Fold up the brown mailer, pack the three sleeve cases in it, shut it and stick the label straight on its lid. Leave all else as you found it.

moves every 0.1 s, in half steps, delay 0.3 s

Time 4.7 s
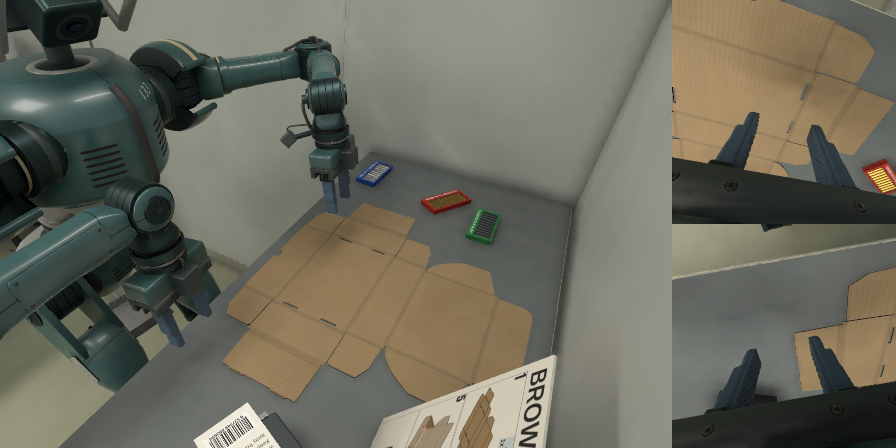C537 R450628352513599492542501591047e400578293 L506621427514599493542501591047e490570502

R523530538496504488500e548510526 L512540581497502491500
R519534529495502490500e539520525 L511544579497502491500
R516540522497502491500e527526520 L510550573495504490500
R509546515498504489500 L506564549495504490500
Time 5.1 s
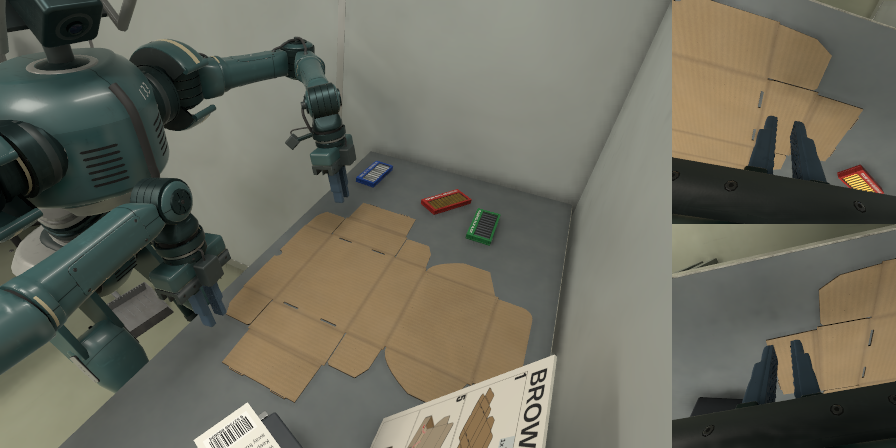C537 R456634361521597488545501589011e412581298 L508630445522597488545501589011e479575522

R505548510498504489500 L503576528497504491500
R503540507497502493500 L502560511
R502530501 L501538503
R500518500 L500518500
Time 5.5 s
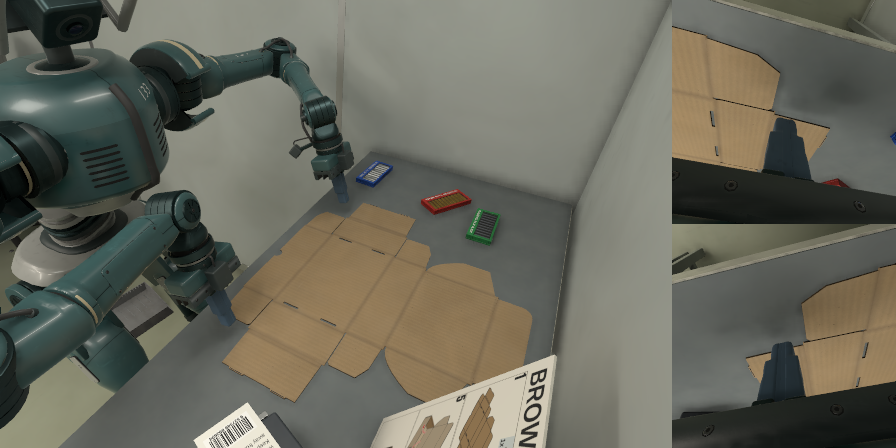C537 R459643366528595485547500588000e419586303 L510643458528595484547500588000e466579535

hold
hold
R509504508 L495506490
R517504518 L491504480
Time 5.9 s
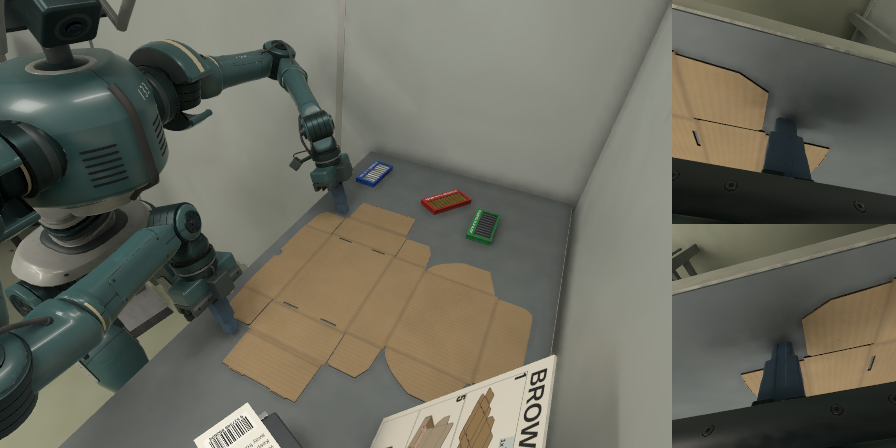C537 R459648367531594483548500588000e419590304 L510649459530594484548500588000e465580535

R521504523 L488504474e520496484
R518502521 L490502475e517498485
R512498515 L493498481e510502492
R508492510 L493492486e503500499
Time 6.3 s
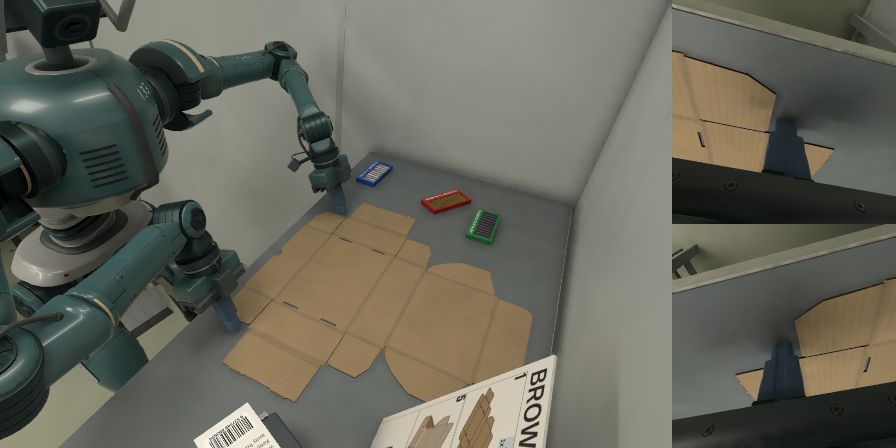C537 R460648368530594483548501588000e421590306 L509649458530594484548499588000e466581534

R508478510 L493476486e503492499
R509462513 L489462484
R511454519508498495500 L488456478493502503500
R513454525512498493500 L484456473490502505500
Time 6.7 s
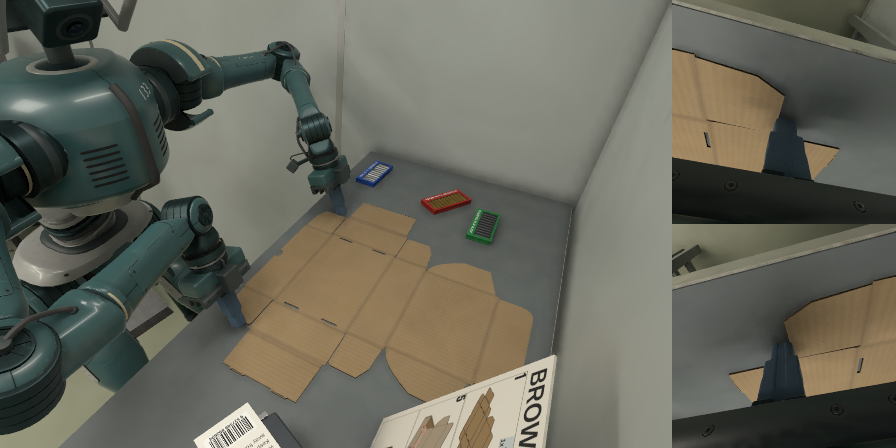C537 R462648370529594481548502587000e424590308 L508648456531594486547498588000e468580533

R515458529514498493500 L482460469486502507500
R517466532514498493500 L481468466485502509500
R519472536515500491500 L479474463485502509500
R521480537517500492500 L477482462484500511500
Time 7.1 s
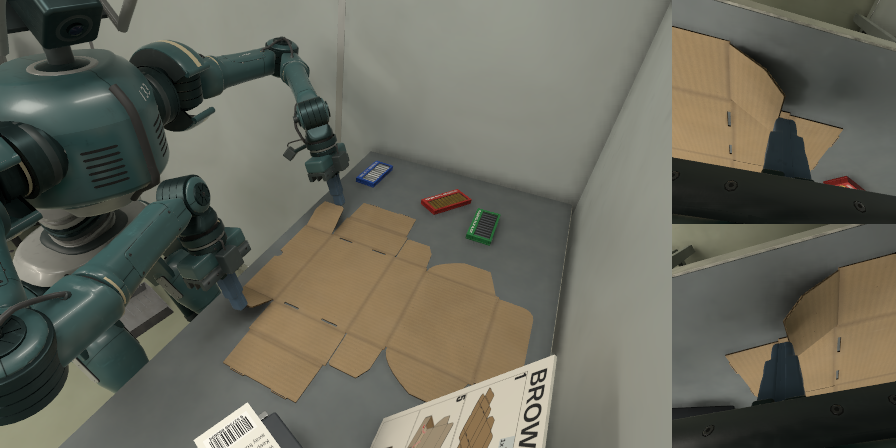C537 R464638373531594486548497588000e425587308 L507638453529594482547502588000e467578533

R523492541517500492500 L475492458484500511500
R525502547514500493500 L473504454486502507500
R528512549513498494500 L471514448487502509500
R526514548512498493500 L473514449488500507500
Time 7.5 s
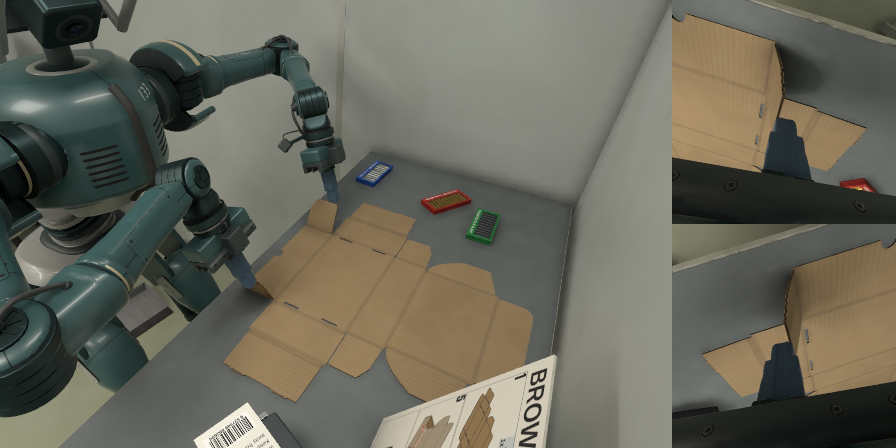C537 R468632380537593496548485587000e427585309 L503632446524593471547515587000e468577533

R521524542508500495500 L478522457492500505500
R518534535 L481534466
R514540523 L488540478
R509542513 L493542486
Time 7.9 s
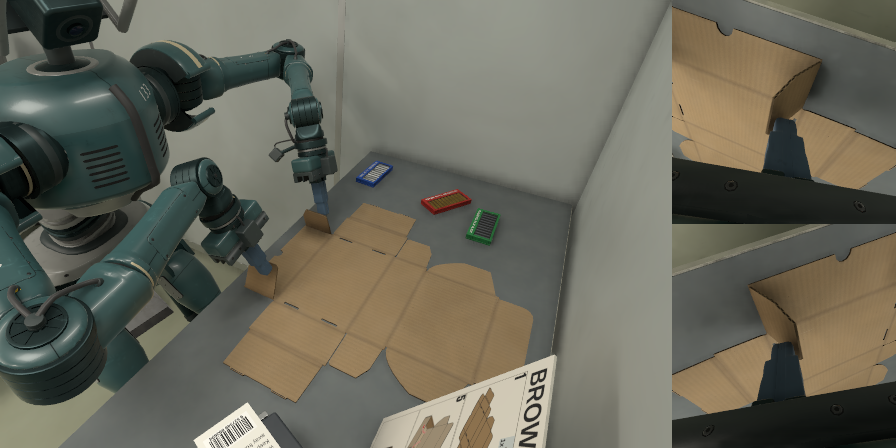C537 R473635390542591504546475585000e431589314 L497635435519591463546525585000e472578529

R503542507 L496542495
R498538499 L502538501
R498524496 L502524504
R498506496499500502500 L502506504501500498500
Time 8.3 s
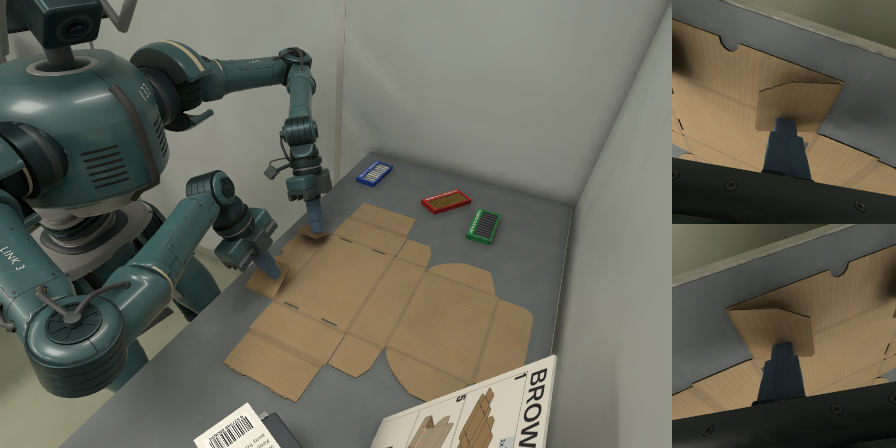C537 R476643395542591505546474585000e434594319 L494644430518591462547526585000e476582525

R495482490494500506500 L505482510507498497500
R497458479488500507500 L516458513512498496500
R533456474490500505500 L540456486510500495500e528474468
R571472467492500505500 L566472457508502495500e545480445
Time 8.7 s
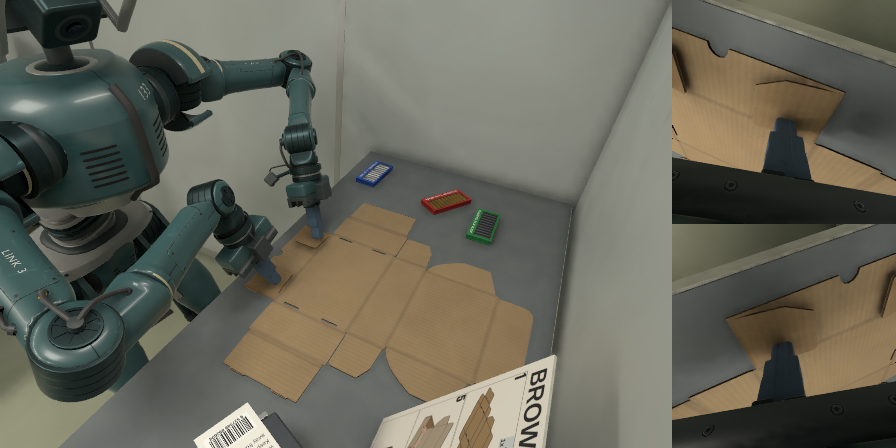C537 R475646395542591505546474585000e434596319 L495646431519591462547525585000e476583525

R579488444492500505500 L587488465508500495500e538492448
R562494426491500503500 L595494490508500495500
R548496414491500503500 L598494506508500495500
R541500410492500505500 L598498513508500495500
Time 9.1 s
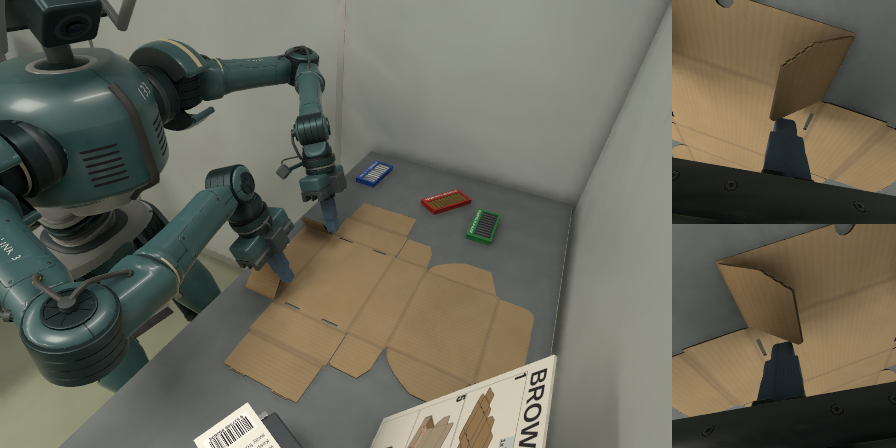C537 R485639388538593498547483587000e436589319 L506639426522593469547518586000e481579519

R541500407493500503500 L599500516509500494500
R539500406492500502500 L599500516509500494500
R541500407491500503500 L599500516506500494500
R540506409492500505500 L599504516506500494500
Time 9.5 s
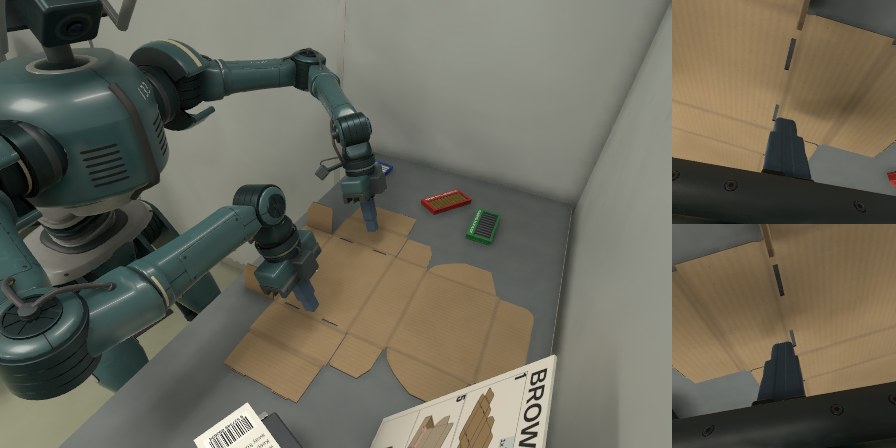C537 R495638368534594492548490587000e431586314 L527639428525594475548510587000e486579512

R533524419492500505500 L589524517508500495500
R528538430492500505500 L574540514508498495500
R517530459494500501500 L544530509505498496500
hold
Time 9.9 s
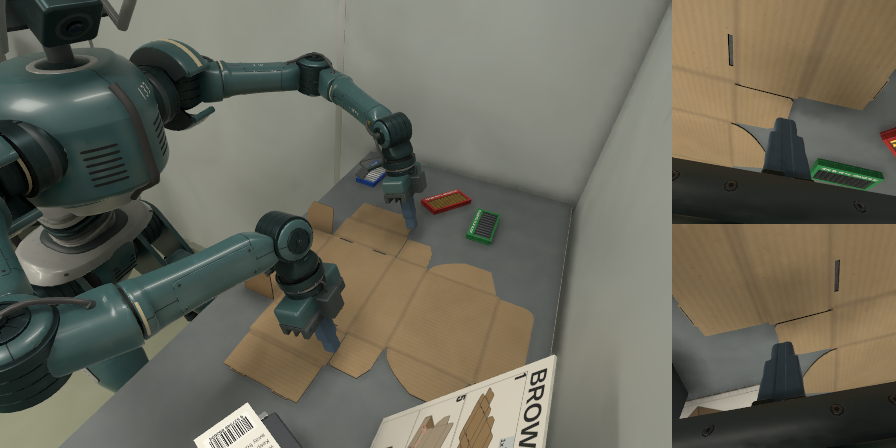C537 R504639348531594487548496588000e427584310 L549639432528594481548504587000e489579504

L500500500
hold
hold
hold
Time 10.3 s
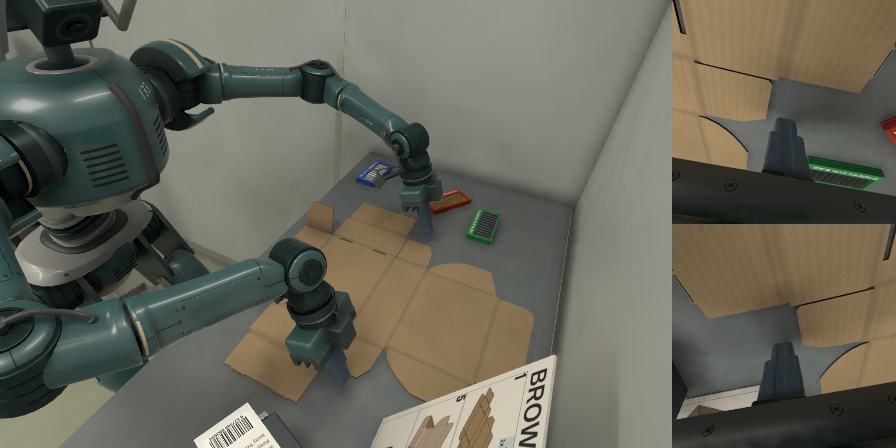C537 R507644341530594484548500588000e427585309 L557644434530594484548500588000e492582498

hold
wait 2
R503514502 L503514499
R506526502 L504528498
R505526503 L500526496
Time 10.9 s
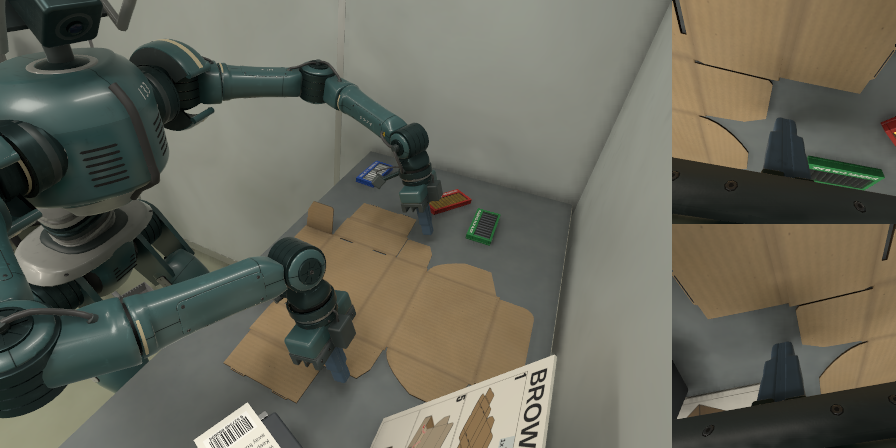C537 R507644341530594484548500588000e427585309 L557644434530594484548500588000e492582498

R502514504 L497514493
R503506509 L495506490
R507504514 L494502487
R510504521 L490502482
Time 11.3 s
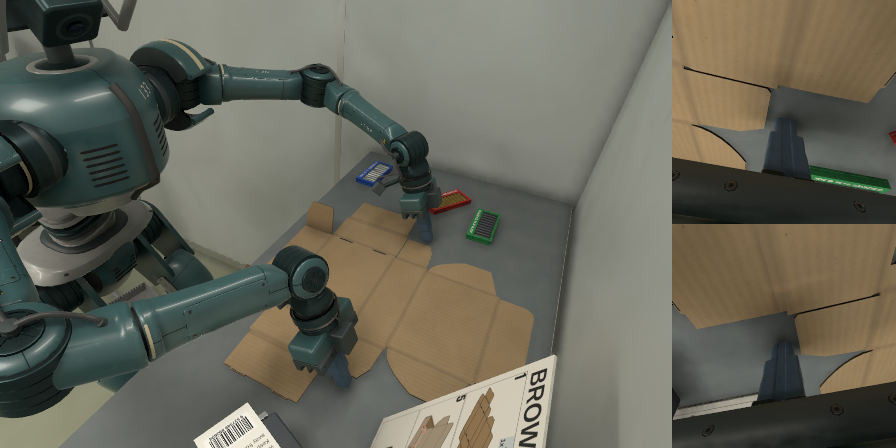C537 R508648341530594484548500588000e428587310 L557649433530594484548500588000e492584497

R511502519 L490500482
R509500515 L493496486
R507492514 L493490486
R506478516 L492476483
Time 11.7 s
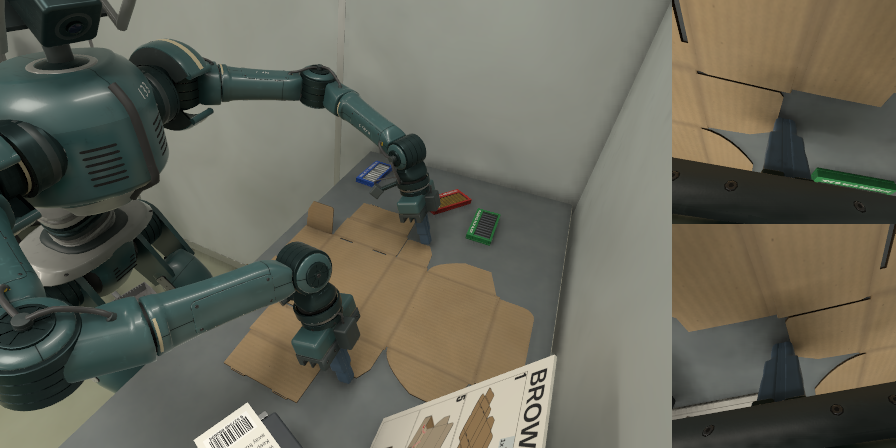C537 R509648343530594483548501588000e429587312 L556649431531594484547499588000e492584496

R507462519 L490464482
R511454524508498495500 L488456478492502505500
R515454529510498495500 L486456474490502505500e502476501
R517460532514498493500 L482460469488502507500e501484498
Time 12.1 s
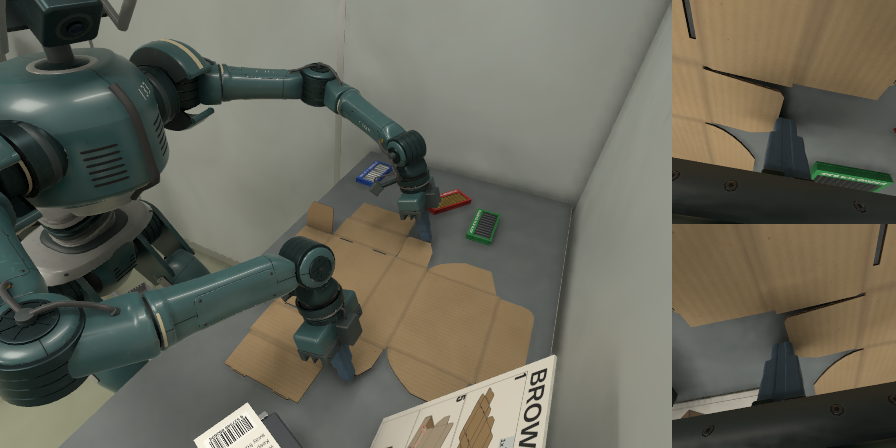C537 R509646343529594482548502587000e430586313 L556647431531594486547498588000e492583496

R518466535514498493500 L481468466487502509500e501492498
R518474538515500491500 L479478465484502511500
R520482539517500492500 L481484464484500511500
R521492545517498492500 L477492459485500509500
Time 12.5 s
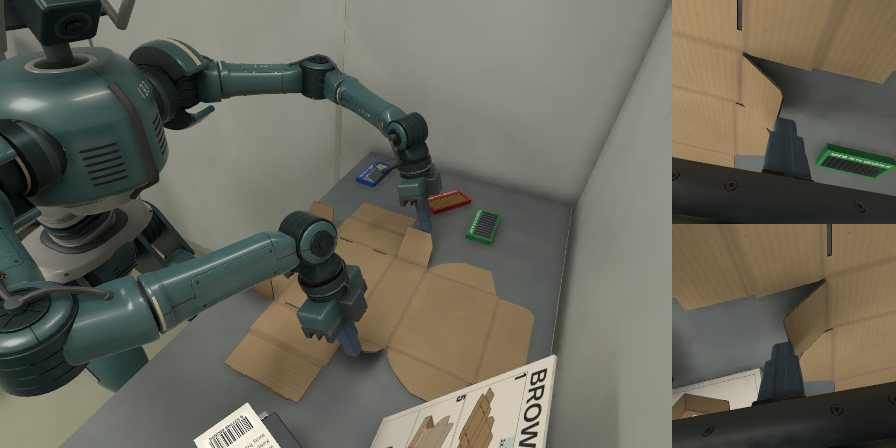C537 R512635348533594488548494588000e431582313 L553635425528594479548505588000e492579496

R525504547514500493500 L474502455486500507500
R525516550513500494500 L472516451487500509500
R527528551512500496500 L472528451490500508500
R524538544508498498500 L477540459494502506500
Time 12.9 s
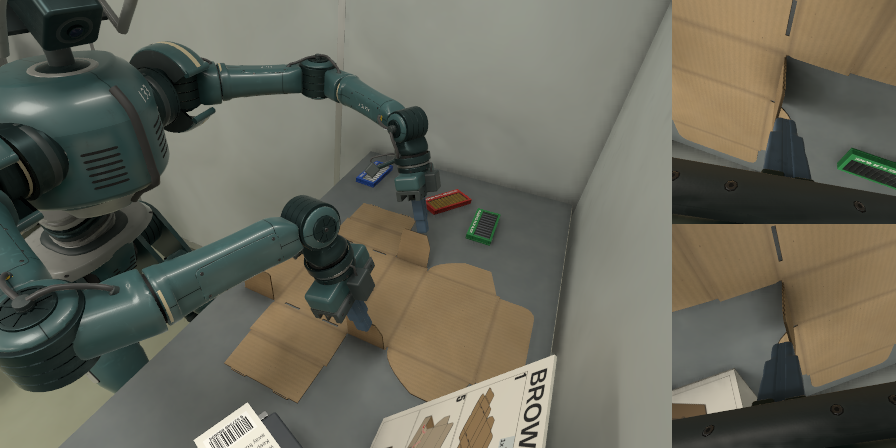C537 R516631356539592499547481586000e432583314 L549631417522592468547518586000e493578496

R519534536 L484536466
R513538525 L486538477500500500500
R507542514 L493542486
R502544504 L499544494
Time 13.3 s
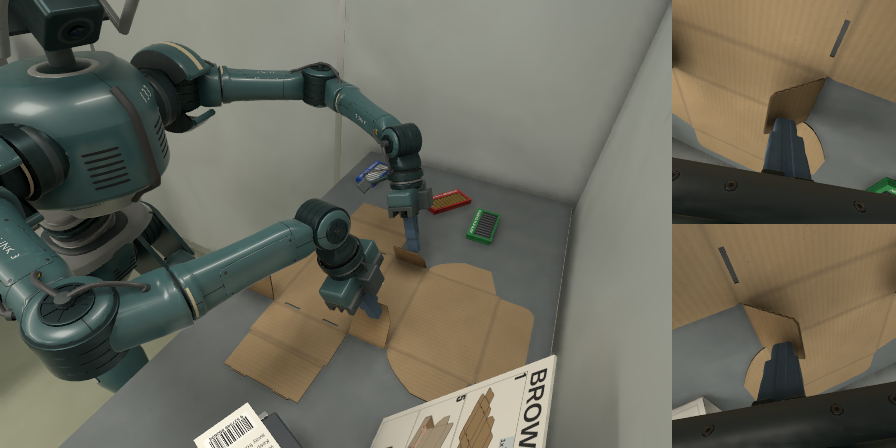C537 R522637366541591505546474585000e437587320 L544637408518591462546526585000e494582492

R499538497 L502538501
R498524496 L501524503
R498506496 L502504504
R495482490495502504500 L505480510507500497500
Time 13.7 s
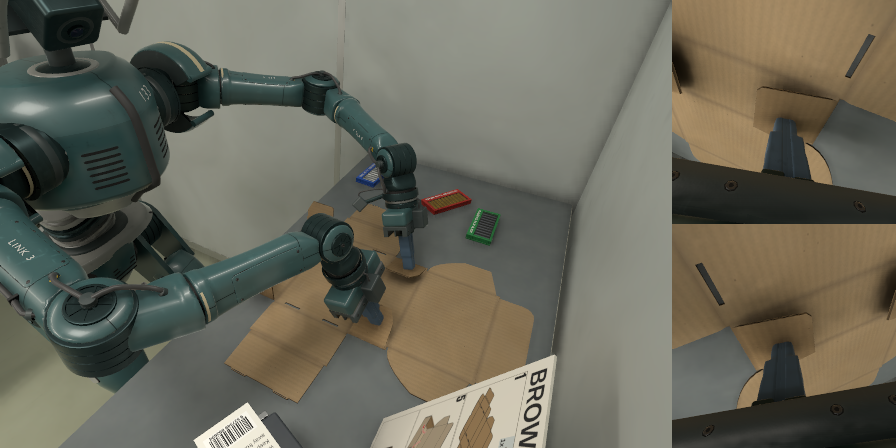C537 R523646369542591505546474585000e438591323 L542646405518591462546526585000e494585489

R487456487488502507500 L503456518512500493500
R467452514486500507500 L468452520514500493500
R445470545485498509500 L432468520514500493500
R431480551485500509500 L423480531515500491500
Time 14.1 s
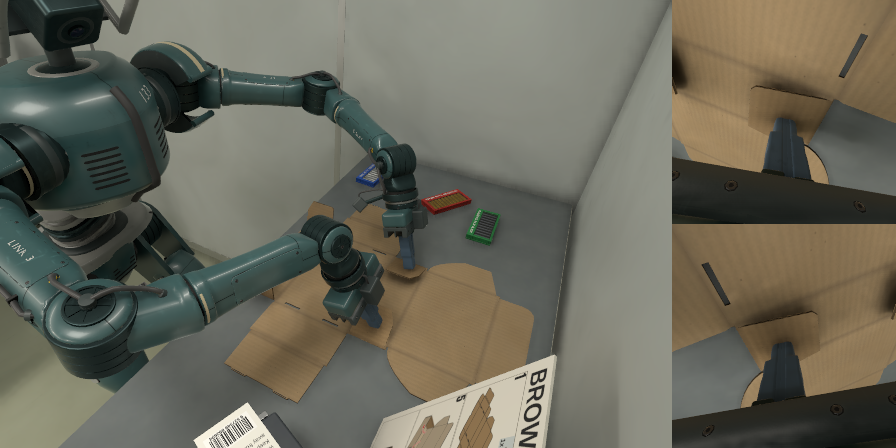C537 R522645368541591504546475585000e438591323 L543646406519591464546524585000e494585490

R422480540485500509500 L427482546517500492500
R416484512484500511500 L444484564517500492500
R420488491485500509500 L462488570514500493500
R450494489491500506500 L481494547509500497500
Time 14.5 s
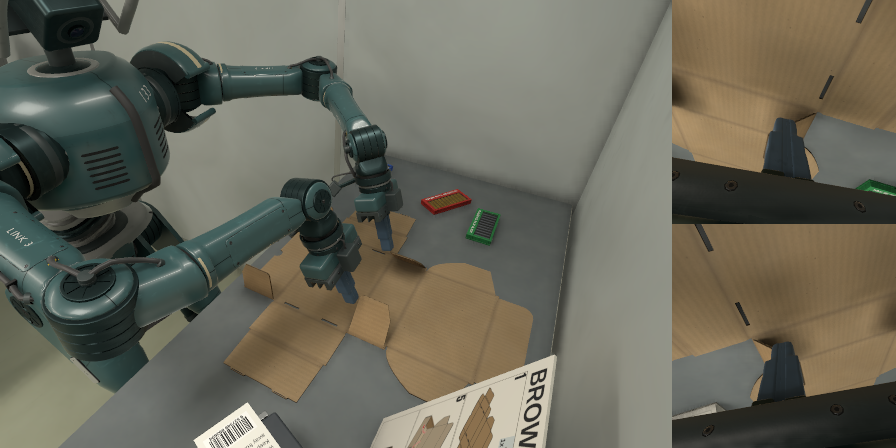C537 R510637376535593492548490587000e440585324 L529637412526593475548510587000e493579496

R483498496
R498502499499500502500 L502500501
hold
hold
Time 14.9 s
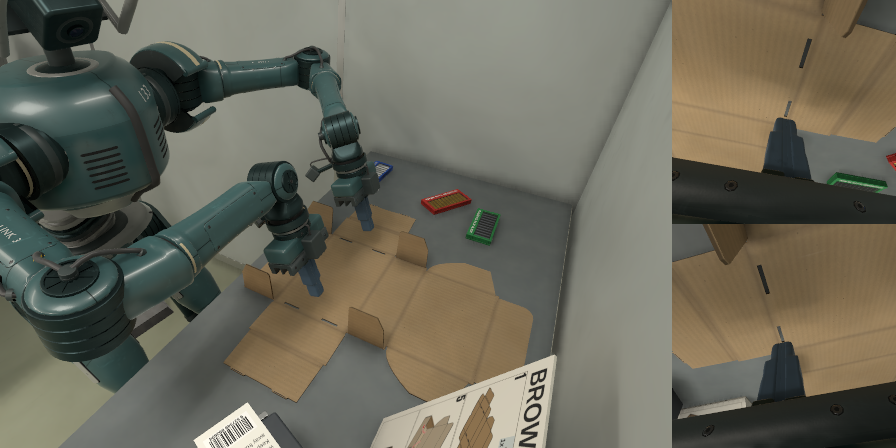C537 R496634376531594484548499588000e438581321 L522635424530594483548501588000e489576506

hold
R481504466505500503540 L518504535500500504540
R460506433508500505540 L534508572499500509540
R450506418509500504540 L539508587501500510540
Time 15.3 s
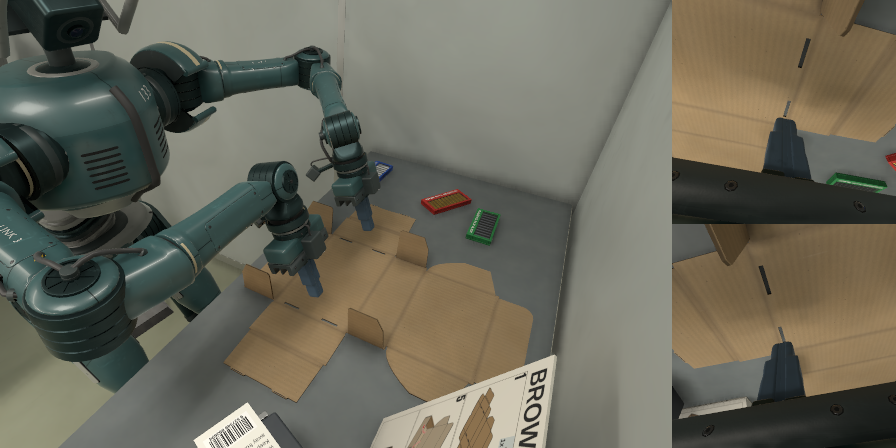C537 R496634376530594484548500588000e439581321 L522635424530594483548500588000e489576506

R451508421509498504540 L538508584501500510539
R454510420508498505532 L538510584500500512500
R456514421508500505500 L541514581500500512500
R466534431510500507500 L540534567498500511500
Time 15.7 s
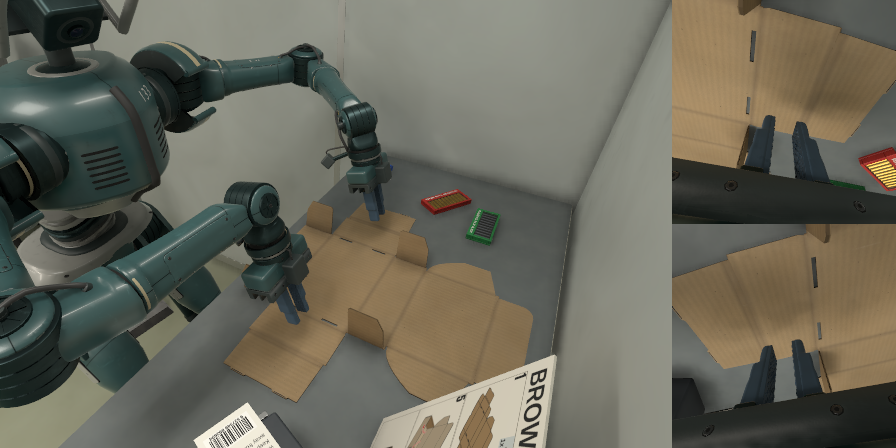C537 R488636362528596489547496588023e428582310 L529636439524596483548503588025e484577514

R481550445508500505500 L536552547499500509500
R492538469504500505500 L521538526501500506500
R498514489 L507512507
R498500499500500500500 L500500500
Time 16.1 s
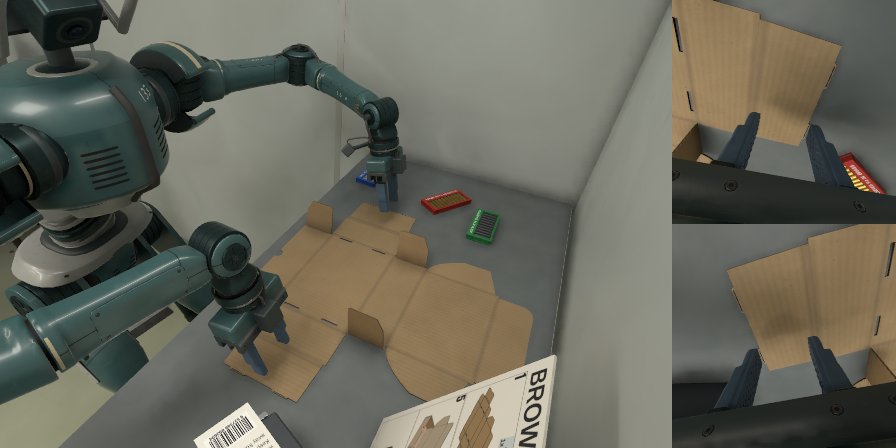C537 R479641346524597497547492588050e411584298 L537642455516597482547509588050e480579521

R500500500
hold
hold
R499510502 L500512500
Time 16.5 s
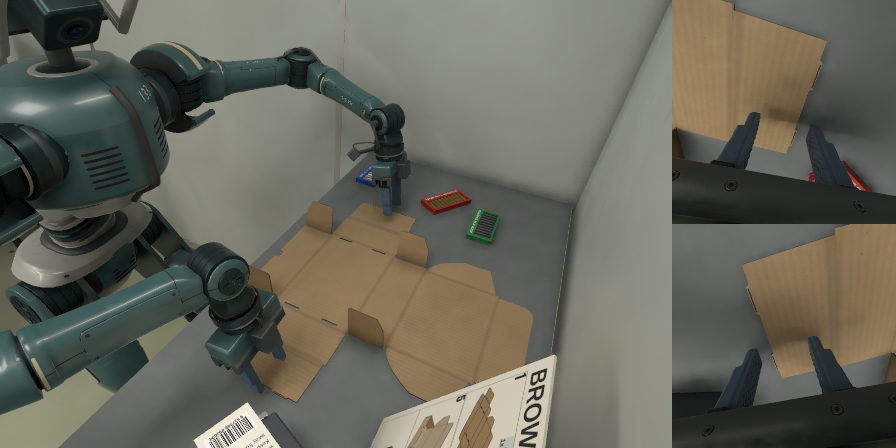C537 R478645343522597498547491588050e408586297 L539645457514597483547509588050e480580520

R498522503 L500522500
R501520506 L499520497
R504512505 L497512493
R505506508 L495506490
R507506514 L493506486
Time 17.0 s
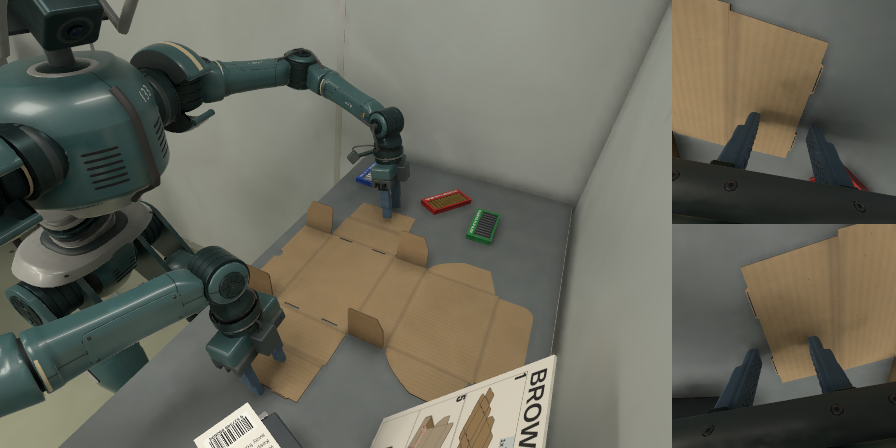C537 R478647343522597498547491588050e408587297 L539648457514597483547509588050e480581520

R511506519 L489506481
R510506521 L490504479e503496495
R508504517 L492504483e503496495
R506504513 L494502484e502500497
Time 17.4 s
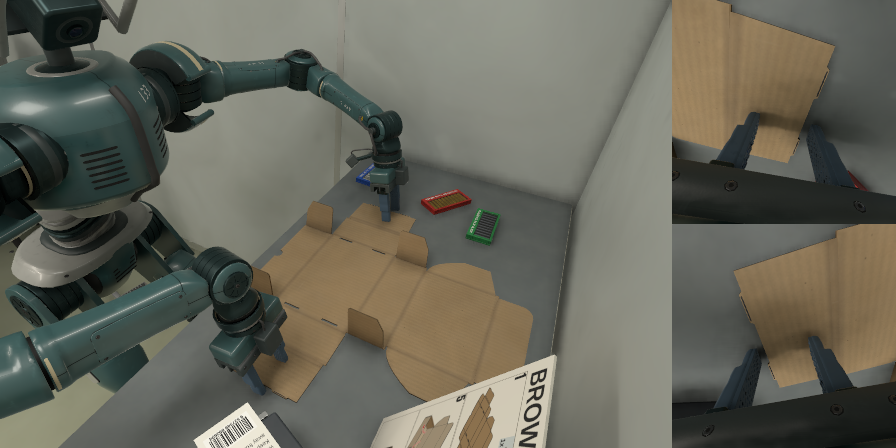C537 R479648345522597496547493588051e410588298 L538649456515598484547507588051e481582519

R507500512 L493500486e501502498
R507494512 L493494486e500498500
R507478514 L494476484e504490498
R508458517 L491458480
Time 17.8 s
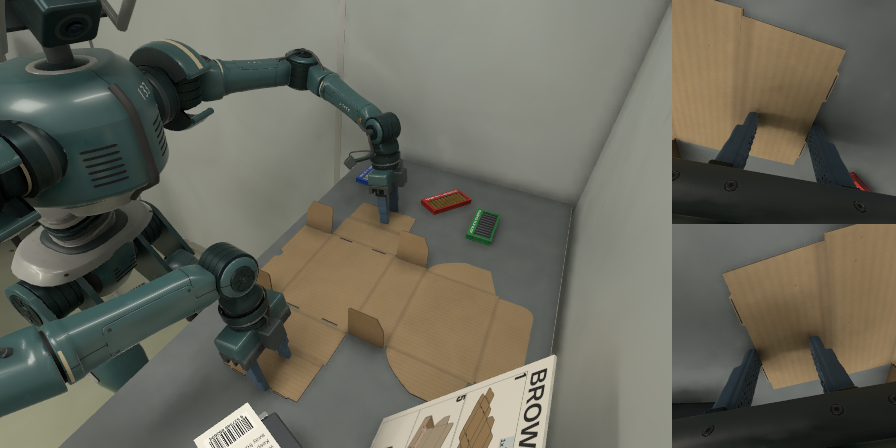C537 R480648346521598495548494588052e412587299 L538649454515598485547507588052e481581518

R510446525 L486448474
R513448528 L483450470
R503490509 L495490490
R491530485e478508490 L509532513
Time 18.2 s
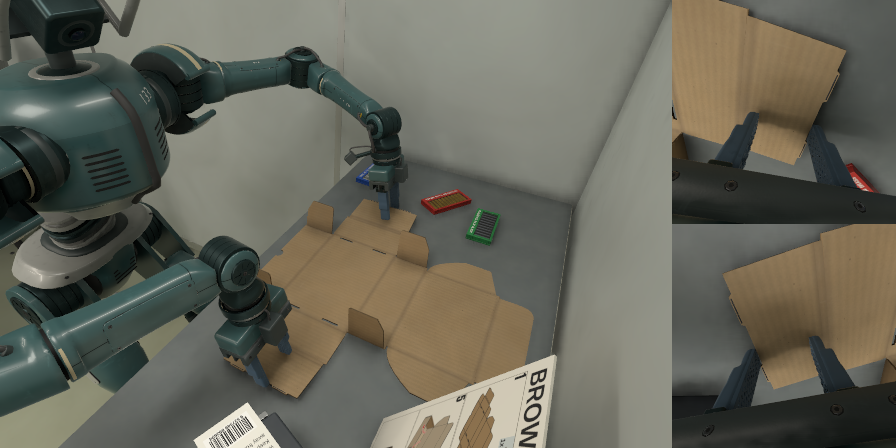C537 R480644346521598495548494588052e412587299 L538644454515598485547506588053e481579519

R486548477507500497500e463514483 L512550522492502505500
R491544485510500495500 L509544515490502505500
R499526502510502495500 L500526500492500505500
R509502515508500495500 L492502483492498505500
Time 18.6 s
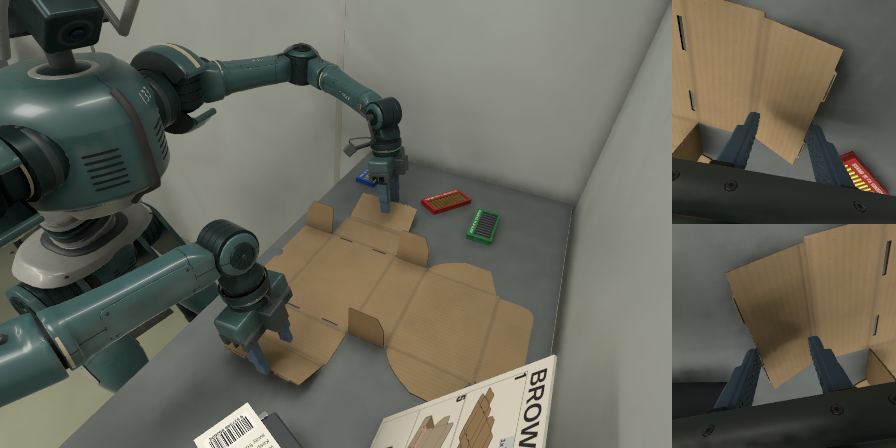C537 R480641347522598497547493588050e412585299 L537641453515598484547507588051e481578519

R510478521508500495500 L488478478491500503500
R513460525510500495500 L485460476490502505500
R518452535512498493500 L479454465490502505500
R523454546512498493500 L474460455488502507500
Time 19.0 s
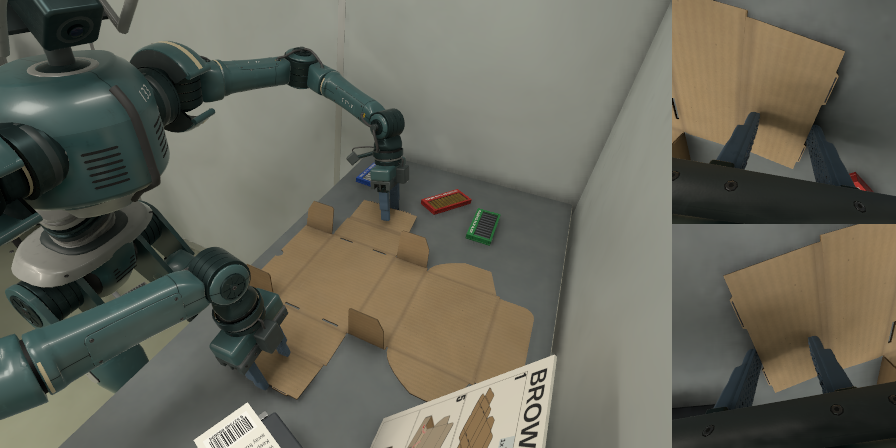C537 R480647346525597502547486587052e408588297 L538647454511597478547514587052e481580519

R528464556510498495500 L470468447490502508500
R529468552508498495500 L472468451
R528452549 L472452451496500502500
R527440551 L471440448
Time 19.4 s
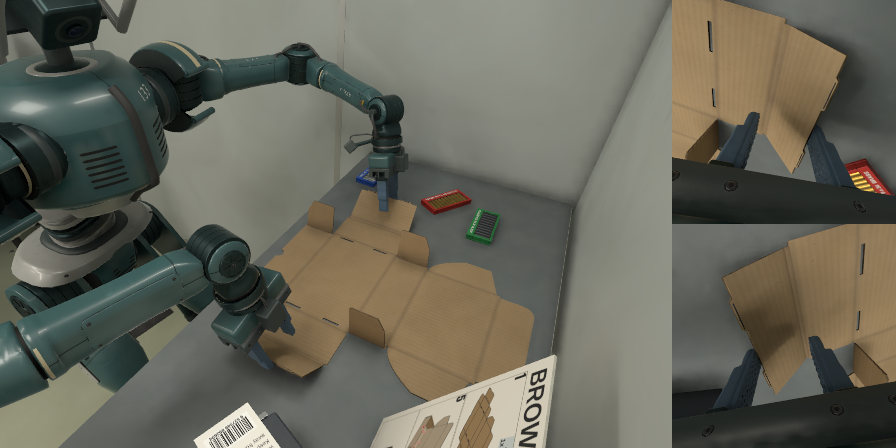C537 R482638349527596506547481586052e410585298 L536638450510596473546519586051e480578520

R528448556 L469448444
R534464562 L466464438
R539480573 L460482429
R544492579 L457494422
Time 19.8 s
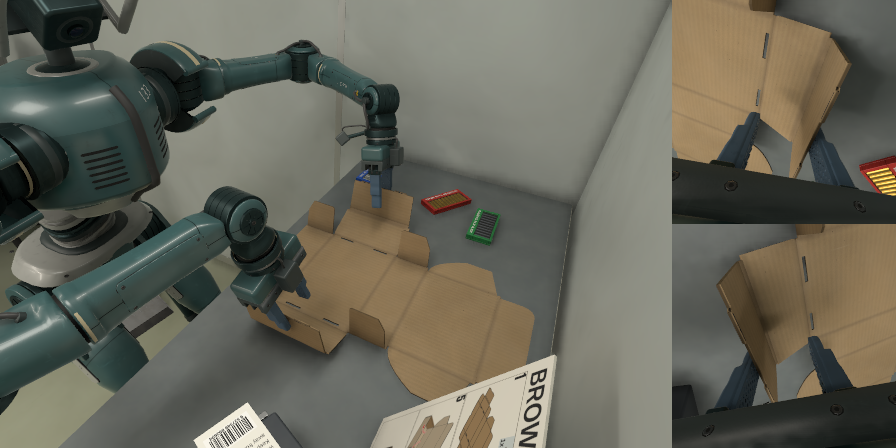C537 R488629361530595511546476585050e419582303 L530629439507595470546524586051e483575517

R538500570 L462502433
R526502545 L475502453
R495492490 L506492509
R466482438 L534484562e480490539
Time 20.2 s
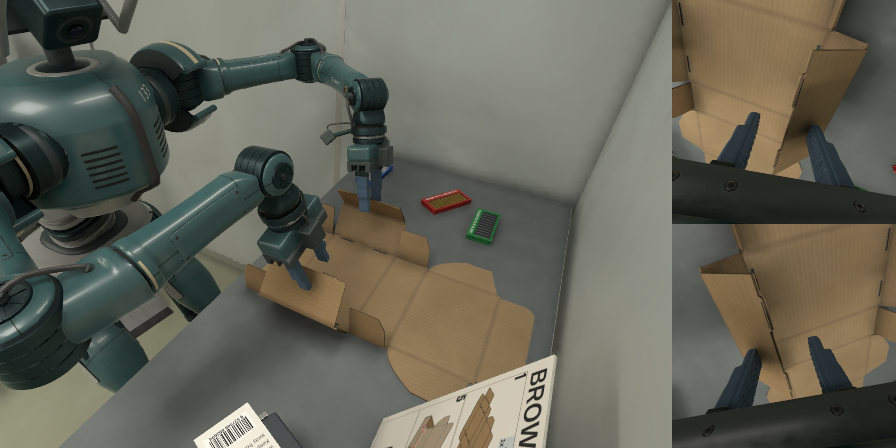C537 R496621375530595511546476586050e433579314 L522622425507595470546524586050e487573508

R459490426e443492437 L539492575e476494544
R465506437e447496449 L535504563
R469510442e449504458 L534510558
R469514444 L531514556
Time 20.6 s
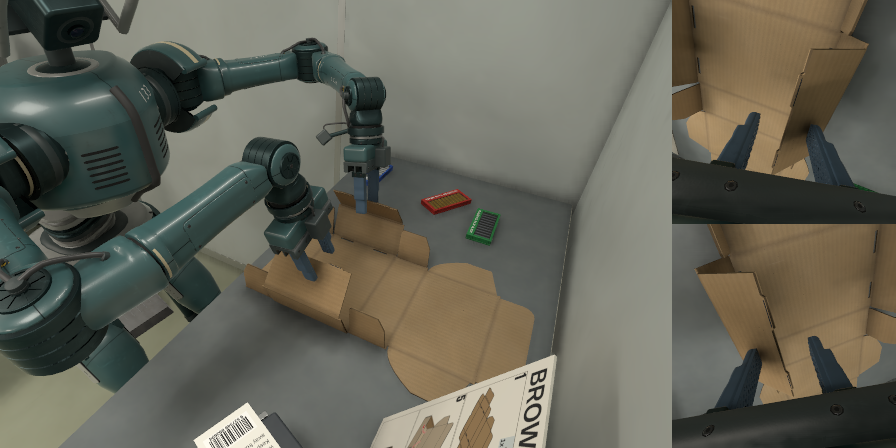C537 R496619376530595511546476585050e432578313 L521620424507595469546524586050e487572509

R473518447 L529520552
R475524453 L526524545
R485518471 L516516527
hold
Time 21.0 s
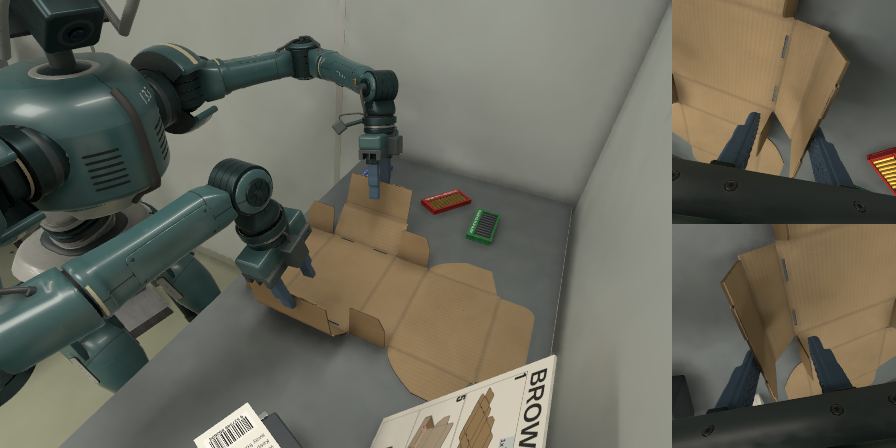C537 R490620365530595511546475585050e420579303 L528621436507595469546524585050e483574516

hold
R500500500 L500500500
R500494500500500500460 L500494500500500500520
R500466500500500500460 L500466500
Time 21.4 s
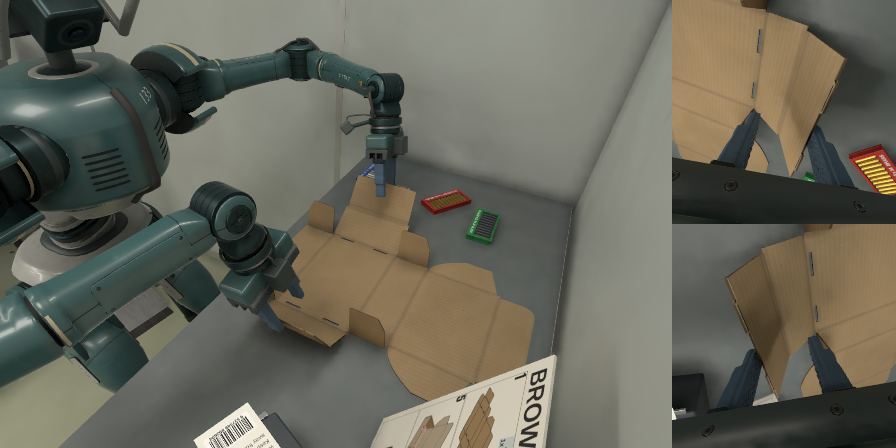C537 R486624357530595511546475585050e414581300 L532625443507595469546524585050e481575519

R495442504500500500460 L496440495501496503500
R470460528498502499461 L477448469504470512500
R444492554497502498500 L460472441505442522500
R434508565495502497500 L451490428507430526500e528474449
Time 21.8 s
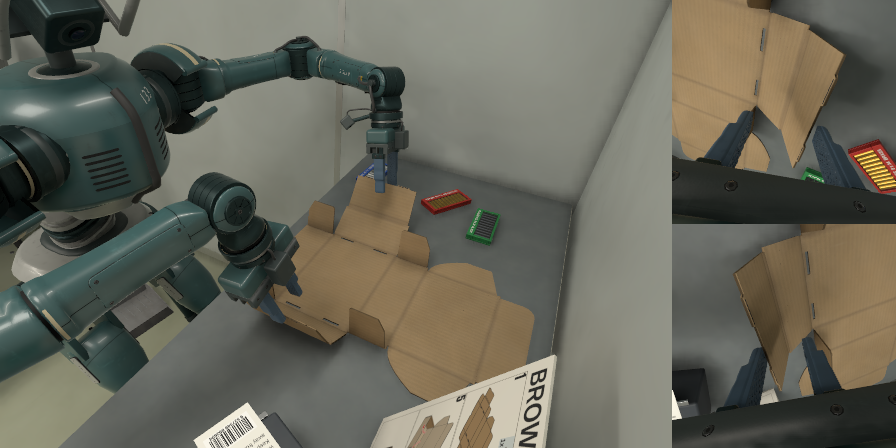C537 R486619357530595511546475585034e415579300 L532620443507595469545525586069e481574519

R435512568496500495500 L451498425510426525500
R438518570496500495500 L453508425508424524500
R445524571497502498500 L457524427509424523500
R450528575497502498500 L465546437510424521500
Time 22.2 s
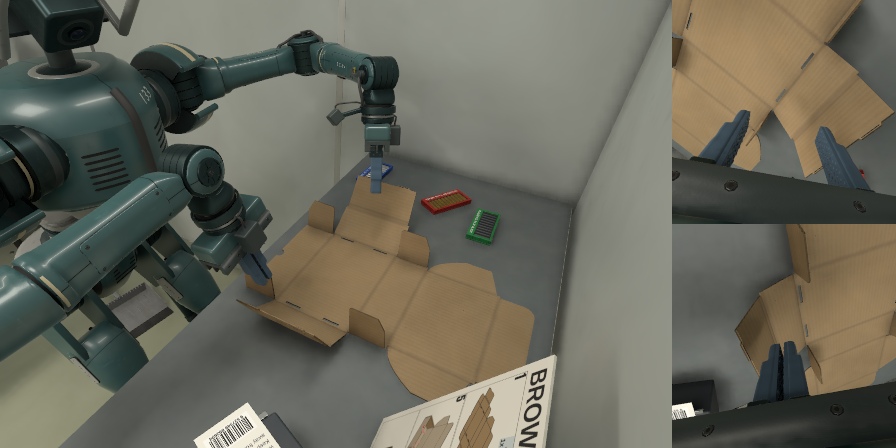C537 R474617368532594508547477585000e416576301 L523614430503597476502524597070e486569511

R455534573497502498500 L474562452511426519500
R459544567498502496500 L485576471511426516500
R468556558496500495500 L494586487512428515500
R483574534496500495500 L499592494510446511500
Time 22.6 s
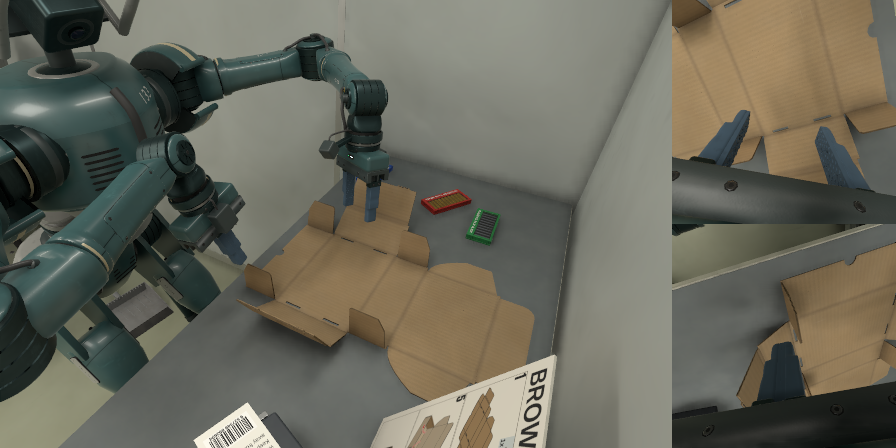C537 R462622385536593505547478586000e425577307 L515621415499599484445513583070e492568497

R497580512498502496500 L499586497504470505500
R502552501 L499552497502488501500e503518492
L498516499500496500500e500502500
R500502500 Le500498500
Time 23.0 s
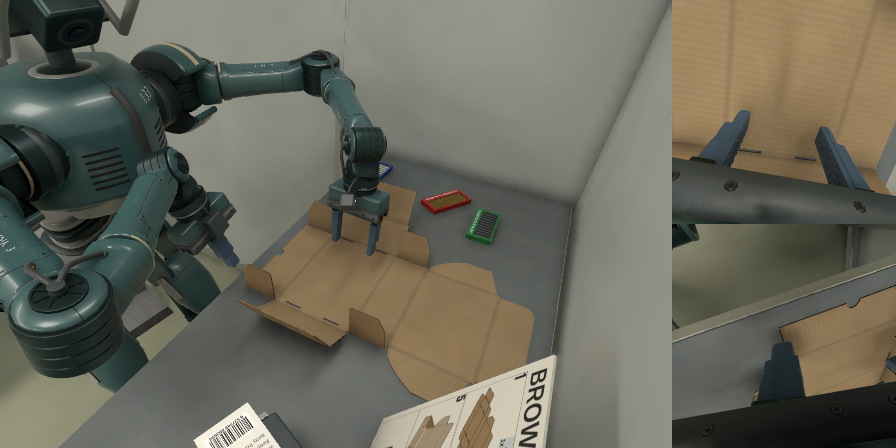C537 R457634395539592502546479586000e436583318 L513638413495599491415501553070e494574489

hold
hold
R500498500
R500498500 L501498503
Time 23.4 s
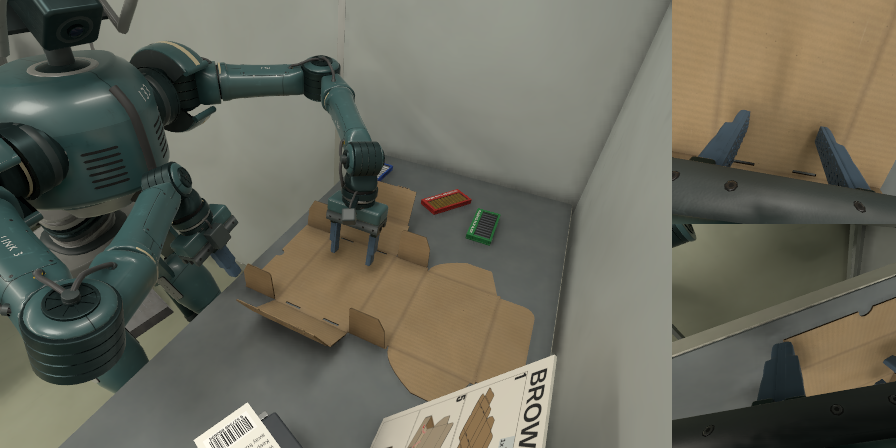C537 R457641395540592501547479586000e436587319 L513645412495599491412500548070e495576488

hold
L500498500
hold
hold
hold
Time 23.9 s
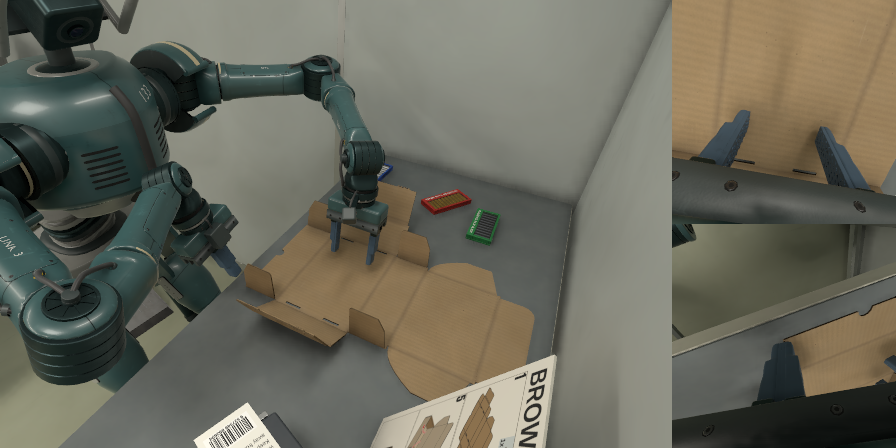C537 R457641395539592501547479586000e436587319 L513644413495599491412500548070e494576489

R508498495 L498518499
R513498491 L497536501
R514498493 L497540501
R514496493 L498532499
R521486490499498502500 L498526499
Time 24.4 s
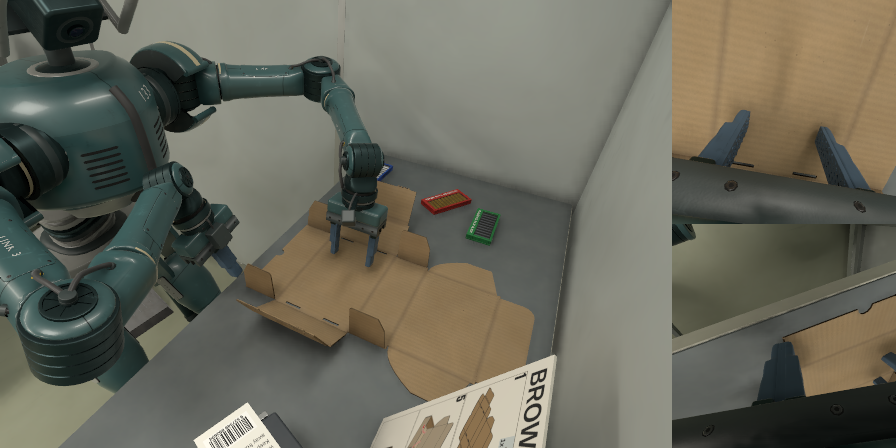C537 R458640394540592501547479586000e436587318 L513647412495599491412500548070e495577488

R532476483501498503500
R540470478502500504500
R547470475502500504500
R553474473502500504500
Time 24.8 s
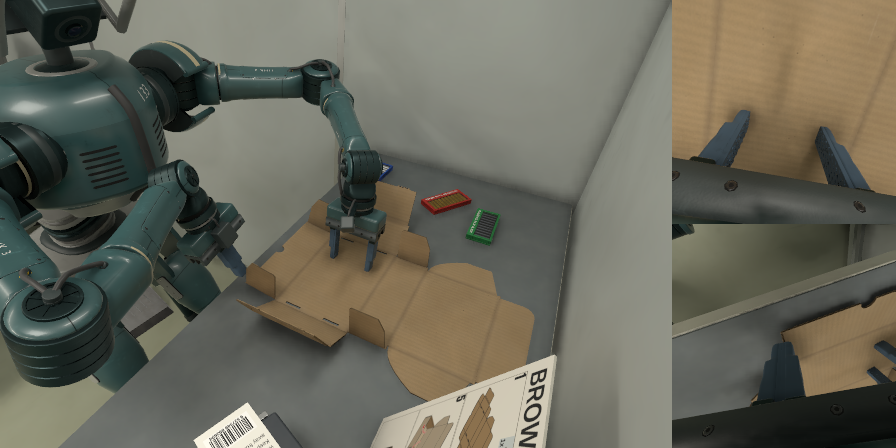C537 R461638393538592502546479586000e434585317 L513649413495599491412500548070e495579488

R557482470502500504500
R561492468501500506500
R559496467501500506500
R552476464501500506500
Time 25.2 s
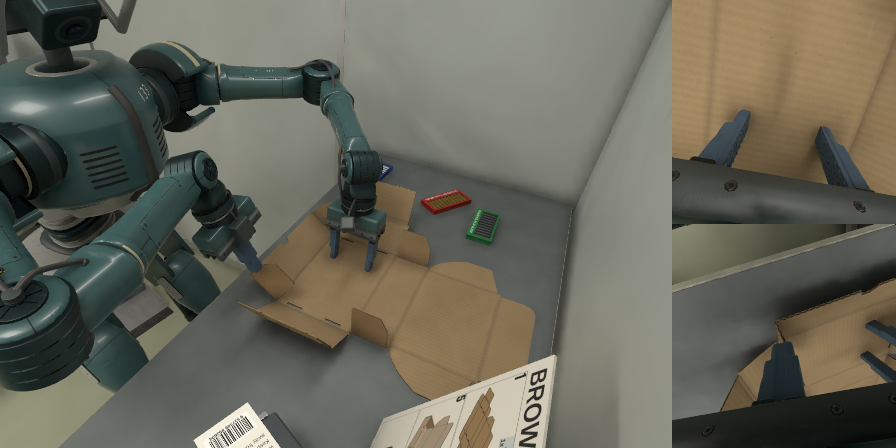C537 R470631388535594505546479586000e431581313 L513649413496599491412500548070e495579488

R548450462500500504500
R561458456500500504500
R579480451500500504500
R589496450500500504500
